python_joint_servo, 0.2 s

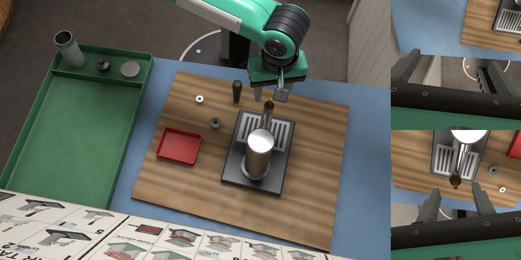R joints 85 -12 -97 67 -92 82 -125, 553 208 1048, 0 1 -100, 40 -92 -1, 50. L joints 135 -13 129 108 -130 -59 -68, 499 468 1219, 0 0 -100, 0 -100 0, 110. Torso joints 781. Camera 1019 225 1785, -41 -19 -89, -30 95 -6
right.servo_j([1.492, -0.203, -1.696, 1.164, -1.602, 1.432, -2.181])
right.gripper.move(0.050)
left.servo_j([2.358, -0.231, 2.248, 1.891, -2.274, -1.026, -1.183])
left.gripper.move(0.110)
torso.move(0.781)

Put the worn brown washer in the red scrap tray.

right.servo_j([1.482, -0.205, -1.703, 1.156, -1.606, 1.425, -2.186])
right.gripper.move(0.038)
